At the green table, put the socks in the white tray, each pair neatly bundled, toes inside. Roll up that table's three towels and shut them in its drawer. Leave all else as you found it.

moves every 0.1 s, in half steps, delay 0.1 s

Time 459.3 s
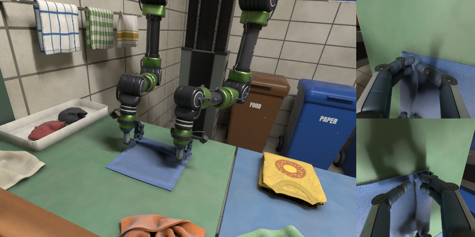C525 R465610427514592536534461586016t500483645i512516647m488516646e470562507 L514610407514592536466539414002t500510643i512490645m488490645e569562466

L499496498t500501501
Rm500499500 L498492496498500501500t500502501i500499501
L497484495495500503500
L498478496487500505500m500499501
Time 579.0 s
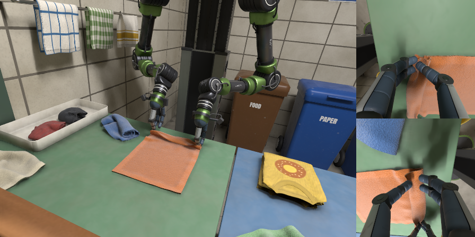C525 R483605451497600492537509592014t500484645i512515647m488515646e452553548 L530611433500600498463498407000t500509646i512495647m488494647e612551492

R502506508495500503500t500498500i500502500m500502500
R505514513489500506500t500490500i500510500m500510500
R504524516
R503532510496500502500
R502534504504500498500
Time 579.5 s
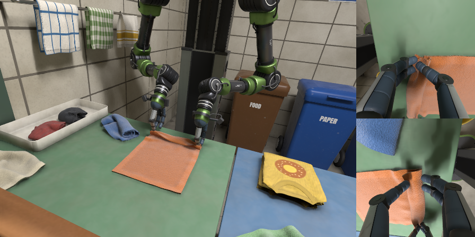C525 R483607452495599488537513592030t500476645i512523647m488523646e448551549 L530611433500600498463498407000t500509646i512495647m488494647e612551492

R499532498509500495500
R499522498509500495500
hold
hold
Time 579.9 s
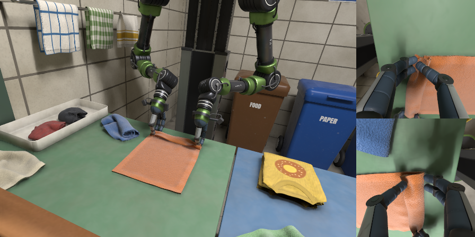C525 R483612452497600491537509592034t500474645i512525647m488525646e450552549 L530611433500600498463498407000t500509646i512495647m488494647e612551492

hold
hold
R499500498t500504500i500495500m500495500
R498498496
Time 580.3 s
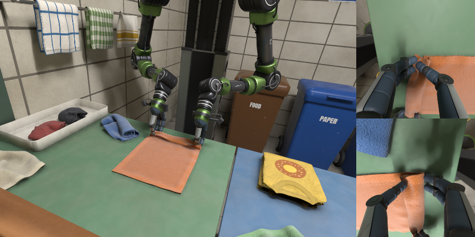C525 R483612452497600492537509592032t500474645i512524647m488524646e451552549 L530611433500600498463498407000t500509646i512495647m488494647e612551492

R499498494502500499500t500504500i500495500
R499498494t500504500i500495500m500495500
R498498496t500504500i500495500m500495500
R498498496502500499500t500504500i500495500m500495500
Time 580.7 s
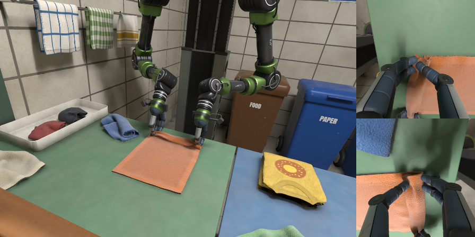C525 R483612452497600493537508593021t500480645i512518647m488518647e452553549 L530611433500600498463498407000t500509646i512495647m488494647e612551492

Rt500504500i500495500m500495500
R498498496504500498500t500504500i500495500m500495500
R499498498506500499500t500504500i500495500m500495500
R499496498508500498500t500504500i500495500m500495500
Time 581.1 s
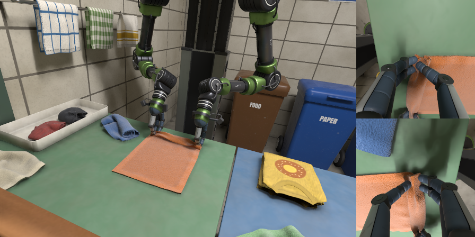C525 R482611451498600494537506593012t500484645i512513647m488513647e453553548 L530611433500600498463498407000t500509646i512495647m488494647e612551492

R501498497t500505500i500494500m500494500
R499498498505500497500t500505500i500494500m500494500
Rt500505500i500494499m500494499
Rt500506500i500493499m500493499
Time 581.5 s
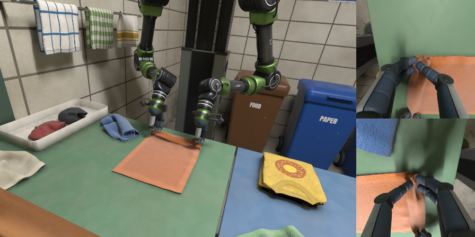C525 R482611451499600498537503593004t500487646i512508647m488509647e455554547 L530611433500600498463498407000t500509646i512495647m488494647e612551492

R500500500502500499500t500506499i500493499m500493499
Rt500502499m500493499
Rt500505498i500496498m500495498
Rt500510496i500493496m500492496
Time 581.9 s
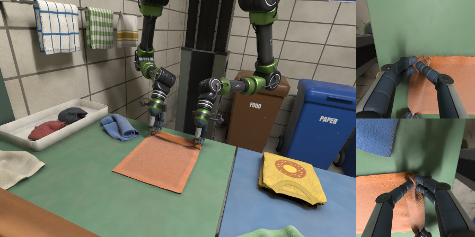C525 R482611451500600498537502593001t500488646i512506647m488507648e455554547 L530611433500600498463498407000t500509646i512495647m488494647e612551492

Rt500515494i500491495m500490495
Rt500515494i500489495m500489495
hold
L500500500503500501500
R500498500504500498500 L500498500504500500500
R501496502508500498500 L500496500508500498500
R501492502513500495500 L500492500513500495500
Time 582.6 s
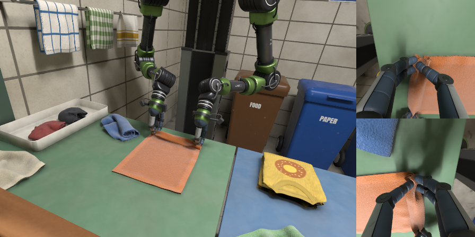C525 R483611451500600499537501593001t500488646i512506647m488507648e456554547 L530611433500600499463499407000t500509646i512495647m488494647e611552493

R501490502520500492500 L502490499519500493500
R498488501526500489500 L502488499526500489500t500486494
R498486501532500488500 L502488499531500486500
R497486499536500486500 L499486498536500486500
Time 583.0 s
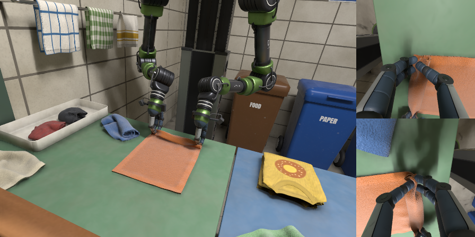C525 R483609451504599510537489592000t500489646i512506648m488507648e461556543 L530610433504599510463511408000t500508646i512495647m488494647e604555493

R498486496537500485500 L498486496537500485500
R498488496539500484500 L498486496539500484500
R497488495539500484500 L499488494539500484500
R497490495539500484500 L499490494541500483500
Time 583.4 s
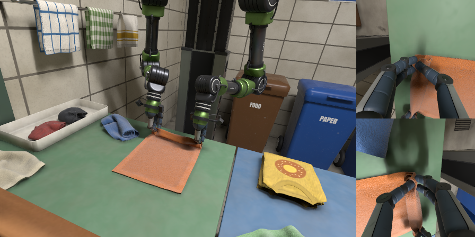C525 R482607451513594531535467588000t500489646i512507648m488507648e467560532 L530608433512594530465533412000t500508646i512495647m488493647e592559488

R497492495541500483500 L497492495541500483500
R497494495541500483500 L497494495541500483500
R496498493543498482500 L496498493543500482500
R496500493545498483500 L498500492544500484500
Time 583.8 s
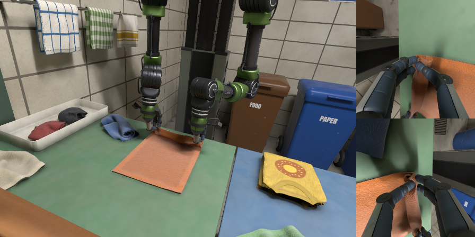C525 R482606451521584551531445578000t500490646i512507648m488507648e470562520 L530606432520584551470555422000t500508646i512495647m488493647e581562479

R495502491545500483500 L497502490545500483500
R496502488542500485500 L496502488541500483500
R495502487534500487500 L495502487534500487500
R494502483524500490500 L494502483526502489500
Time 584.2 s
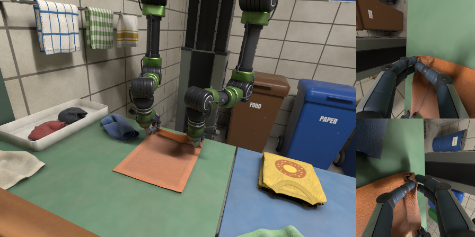C525 R482606450528566570525425561000t500490646i512507648m488507648e471562506 L530606431527566570476575438000t500507646i512495647m488493647e572562469

R491504478517500494500 L491504478517500494500
R488506472509500495500 L488506472
R486506469502500499500 L486506469502500499500
R488506468492500502500 L488506468493500504500
